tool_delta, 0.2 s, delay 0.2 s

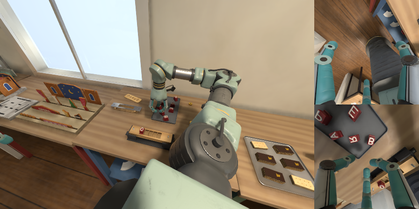R 8 452 503, -2 100 -2, -3 -2 -100, 33, tips 0 -39 146, 14 9 146, -15 9 147. L -393 237 85, 0 100 0, 46 0 89, 142, tips 0 82 147, 71 -41 147, -71 -41 147. Base. Head -62 39. Camera 555, 0 64 77, 100 0 0

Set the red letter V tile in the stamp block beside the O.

R567397510501501476501t500500500i500500500m500500500 L500500500500500500500 B500500500
